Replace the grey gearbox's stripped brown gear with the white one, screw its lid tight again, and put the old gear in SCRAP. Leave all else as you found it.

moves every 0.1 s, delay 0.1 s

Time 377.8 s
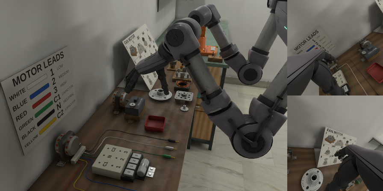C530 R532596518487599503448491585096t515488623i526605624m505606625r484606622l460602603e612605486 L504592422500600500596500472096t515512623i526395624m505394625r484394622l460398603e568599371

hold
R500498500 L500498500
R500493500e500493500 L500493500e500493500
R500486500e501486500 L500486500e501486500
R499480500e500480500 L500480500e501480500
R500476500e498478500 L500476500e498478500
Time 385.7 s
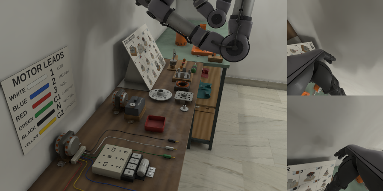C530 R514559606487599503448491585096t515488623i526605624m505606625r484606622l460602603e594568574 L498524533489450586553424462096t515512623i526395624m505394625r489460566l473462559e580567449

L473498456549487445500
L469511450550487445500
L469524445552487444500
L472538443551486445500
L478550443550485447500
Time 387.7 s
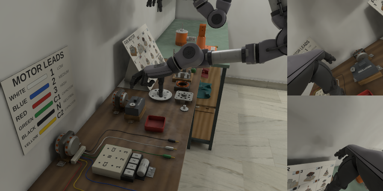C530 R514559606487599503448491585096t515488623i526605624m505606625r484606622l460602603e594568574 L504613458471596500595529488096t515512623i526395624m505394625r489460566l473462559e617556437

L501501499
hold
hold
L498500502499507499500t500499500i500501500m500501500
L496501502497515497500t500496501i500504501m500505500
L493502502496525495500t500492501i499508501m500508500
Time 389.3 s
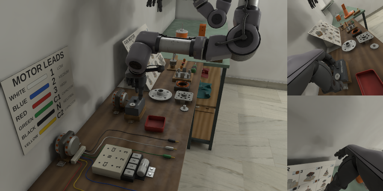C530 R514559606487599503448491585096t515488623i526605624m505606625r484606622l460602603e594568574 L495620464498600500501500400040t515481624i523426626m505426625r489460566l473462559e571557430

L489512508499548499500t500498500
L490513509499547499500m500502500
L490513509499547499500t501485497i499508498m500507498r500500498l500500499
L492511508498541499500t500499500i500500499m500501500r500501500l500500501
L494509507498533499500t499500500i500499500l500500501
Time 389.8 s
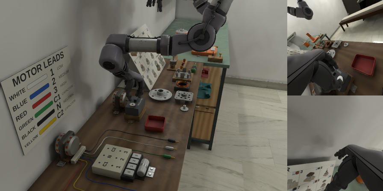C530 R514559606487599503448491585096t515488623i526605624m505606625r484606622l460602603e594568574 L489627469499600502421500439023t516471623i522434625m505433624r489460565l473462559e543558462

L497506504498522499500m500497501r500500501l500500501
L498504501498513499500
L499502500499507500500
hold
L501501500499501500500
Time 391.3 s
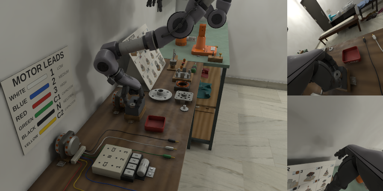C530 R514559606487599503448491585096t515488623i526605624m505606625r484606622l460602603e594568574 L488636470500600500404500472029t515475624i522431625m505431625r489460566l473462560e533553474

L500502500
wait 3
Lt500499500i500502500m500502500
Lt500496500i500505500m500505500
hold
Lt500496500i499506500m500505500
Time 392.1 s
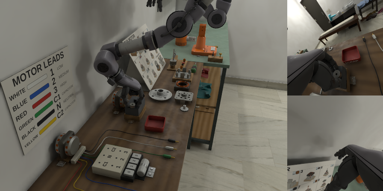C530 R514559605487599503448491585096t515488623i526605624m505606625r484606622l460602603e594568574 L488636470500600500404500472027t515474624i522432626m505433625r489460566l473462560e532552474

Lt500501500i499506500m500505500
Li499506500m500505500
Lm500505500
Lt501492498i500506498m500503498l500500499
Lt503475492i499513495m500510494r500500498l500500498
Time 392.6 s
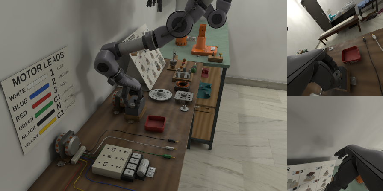C530 R514559606487599503448491585096t515488623i526605624m505606625r484606622l460602603e594568574 L488636470500600500404500472018t515473624i522438626m505440625r489460566l473462560e533552474

Lt505461483i498520491m500517490r500500497l500500497
L499500500500499501500t505459480i498522490m500519490
L500500500500492500500t505459480i498523490m500519490r500500497l500500498
L500500500500483500500m500520490r500500497l500500498
L500500500500467501500l500500498
L500500501500453501500t508460480m500520489r500500497l500500498
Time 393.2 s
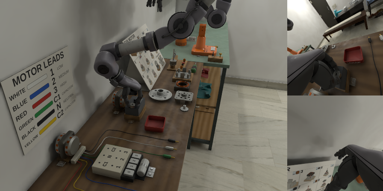C530 R514559605487599503448491585096t515488623i526605624m505606625r484606622l460602603e594568574 L488636470500600500414500449015t513470624i522440625m505440625r489460561l473462556e536554469

L500500501500445501500
L499501501500443500500r500499497l500499498
L499501501500443500500
L500501500500443501500
L500500500500443501500r500499498l500499498
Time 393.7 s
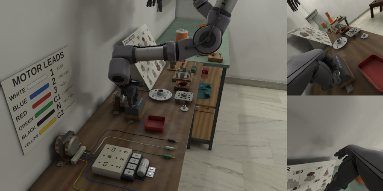C530 R514559605487599503448491585096t515488623i526605624m505606625r484606622l460602603e594568574 L488636471500600499485499401015t513470624i522440625m505440625r488459558l473461553e553561452

L500500500500442501500
L500500500500443501500
L500500500500444501500
L500500500500444500500
L500500500499443500500
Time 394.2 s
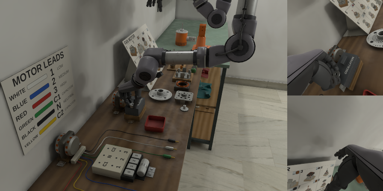C530 R514559606487599503448491585096t515488623i526605624m505606625r484606622l460602603e594568574 L488636471501600500577500436015t513470624i522439625m505440625r488458556l472461551e580566446

L500500501499444500500t509460479r500499500l500499499
L501500501499445501500
L501500501499444501500
L500500501499443500500
L500500501499443500500
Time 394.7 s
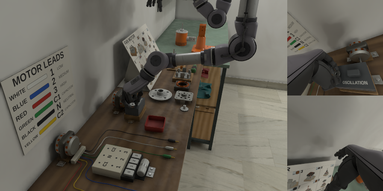C530 R514559605487599503448491585096t515488623i526605624m505606625r484606622l460602603e594568574 L487636470500600501592499540015t515470623i522439625m505440625r488457556l472460551e589571470

L500500501499443500500
L500500501499443499500
L499500501500443499500
L499500501500443499500
L499500501500444500500
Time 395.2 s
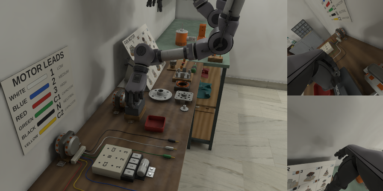C530 R514559606487599503448491585096t515488623i526605624m505606625r484606622l460602603e595568574 L488636470500600501514499599015t515470624i522439625m505440625r488457556l472460551e570569484

L499500501500444499500
L499500501500445499500
L499499501500454499500
L500499501500464500500
L499499501500479500500
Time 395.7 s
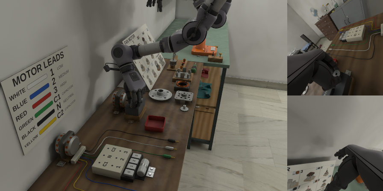C530 R514559605487599503448491585096t515488623i526605624m505606625r484606622l460602603e594568574 L488636470500600500434499575015t516470624i522439625m505440625r488457556l472460551e547561486

Lt505460480
hold
hold
Lt503478493i499512496m500511496
L499499500500501500500t501500500i500501500m500501500
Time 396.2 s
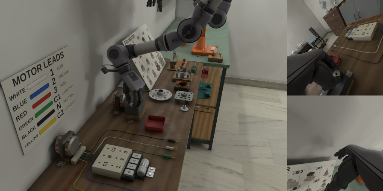C530 R514559605487599503448491585096t515488623i526605624m505606625r484606622l460602603e594568574 L488636470500600500429500570015t515470624i522439626m505440625r488457556l472460551e545559486

L499498500500503500500t500501500i500499500m500499500
L499497501500507500500
L499495501500518500500t500500499i500500499m500499499
L499494501500530500500t500501499i500500499
L500496500500544500500t500504500i500496499m500497499
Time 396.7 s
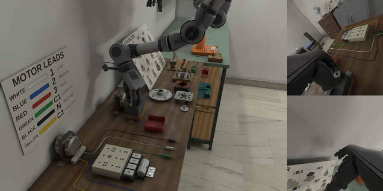C530 R514559605487599503448491585096t515488623i526605624m505606625r484606622l460602603e594568574 L487635470500600500443500582020t515471623i522436626m505437626r488457556l472460551e548561487

L500499501500554500500t500505501i501494500m500493500r500502505l500501504
L502501500500559500500t500503501i500495500m500494500r500503506
L502501500500561501500i500498500m500497500r500502507l500501504
L501501500500561501500r500501505l500501505
L501501500500559501500i500501500r500500504
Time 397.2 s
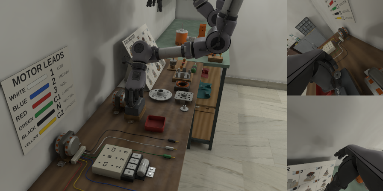C530 R514559606487599503448491585096t515488623i526605624m505606625r484606622l460602603e594568574 L487634471501600500536499593030t515476624i522431625m505431625r489460562l473461555e573569484

L501501500500560501500l500501504
L501500499501560501500l500501502
L501500499501560500500r500500501
L500500499501558500500
L500500499501558501500
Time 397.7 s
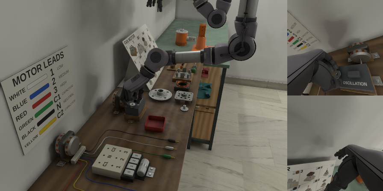C530 R514559605487599503448491585096t515488623i526605624m505606625r484606622l460602603e594568574 L488634471501600499599499513029t515476624i522432625m505431625r489460566l473462559e590571468

L500500499501557500500
L500500499501558500500
L499499500502559499500
L499499500502560499500
L499499499502561499500
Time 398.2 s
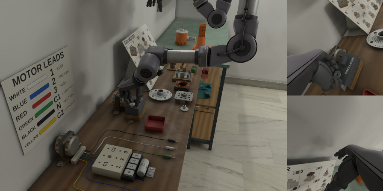C530 R514559605487599503448491585096t515488623i526605624m505606625r484606622l460602603e594568574 L488634470499600498561499421029t515476624i522432625m505431625r489460566l473462559e581566445

L499499499501560498500
L500499500501560498500
L499499501501561498500
L500499501501561498500
L500500501500561498500
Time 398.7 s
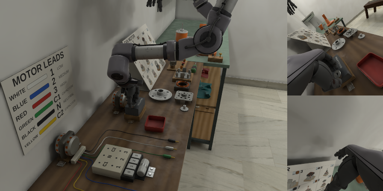C530 R514559606487599503448491585096t515488623i526605624m505606625r484606622l460602603e594568574 L487634470498600500460499408029t515476624i522432625m505431625r489460566l473462559e554561451

L501503501499561498500
L501503502499550498500
L501503501499534498500
L502502499499519499500
L501501500
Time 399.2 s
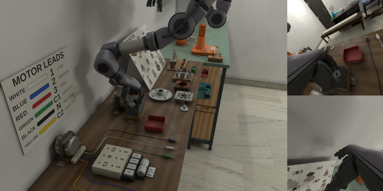C530 R514559606487599503448491585096t515488623i526605624m505606625r484606622l460602603e594568574 L488636470499600501405499470029t515476624i522432625m505431625r489460566l473462559e534553472

hold
L500500500500500499500
hold
hold
hold
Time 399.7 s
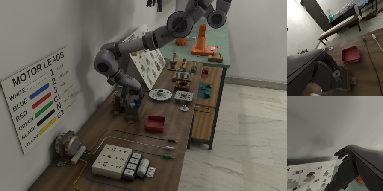C530 R514559606487599503448491585096t515488623i526605624m505606625r484606622l460602603e594568574 L488636470500600501404500472029t515476624i522432625m505431625r489460566l473462559e533552474

hold
Lt500498500i500502500m500502500
Lt500496500i500504500m500504500
Lt500496500i500504500m500504500
Lt500496500i500504500m500504500
Lt500501500i500504500m500504500
Li500504500m500504500
Li500499500m500505500
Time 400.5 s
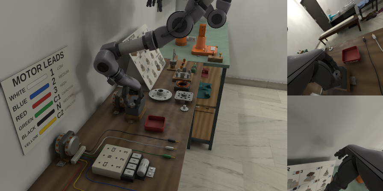C530 R514559606487599503448491585096t515488623i526605624m505606625r484606622l460602603e594568574 L488636470500600501404500472021t515474624i522438625m505438625r489460566l473462559e533552474

Lt500498500i500501500m500501500
Lt501489497i500505498m500504498r500500498l500500499
Lt501482495i499509497m500506496r500500497l500500497
L500500500500497500500t501487497i499507498m500506497
L500500500500490500500t501485496i499507498m500507497r500500497
L500500500500478500500m500506498r500500497l500500498
L500501500500462501500l500500498
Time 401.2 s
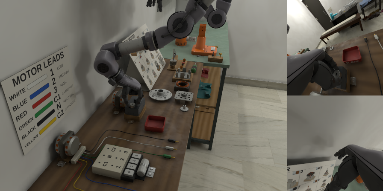C530 R514559606487599503448491585096t515488623i526605624m505606625r484606622l460602603e594568574 L488636470500600500407500463017t515471624i522438625m505439624r489460562l473462557e534553471

L500501500500450501500i499508498r500500497l500500498
L500500500500445500500t502484495i499509497m500508497l500500498
L500500500501444500500t503482494i499511496r500499497l500499498
L500501501501444501500t504480494m500509496l500499498
L500501500500444501500r500499498l500499498
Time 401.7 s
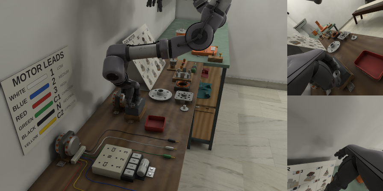C530 R514559606487599503448491585096t515488623i526605624m505606625r484606622l460602603e594568574 L488636470500600499463499407017t514470624i522438625m505439625r489460559l473462554e550560454

L500500500500443501500r500499498
L500500500500444501500m500509496l500499499
L500501500501443501500
L500501500500443501500
L500500500500443501500
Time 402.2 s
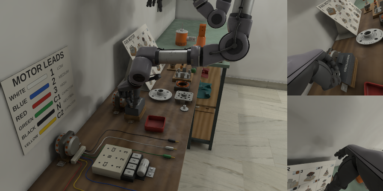C530 R514559605487599503448491585096t515488623i526605624m505606625r484606622l460602603e594568574 L488636471501600499559499419016t514470624i522439625m505439625r488458556l472461551e576565444

L500500501499443501500
L500500500499443501500
L500500501499444501500
L500500501499443501500
L500500501498444500500
